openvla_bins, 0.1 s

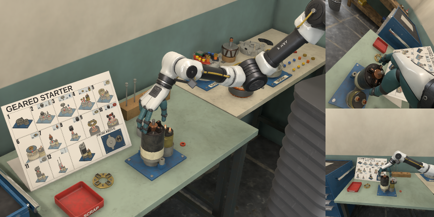R -31 53 1592, -5 83 55, -70 37 -61, 84, tips 15 -3 125, 23 97 126, 6 96 125, -10 40 66, -21 39 59. Base. Camera 1107, 5 -83 -56

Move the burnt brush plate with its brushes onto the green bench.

128 129 129 128 128 128 225 128 128 128 128 128 128 128 128 128 128 128 128 128 128 128 128 128 128
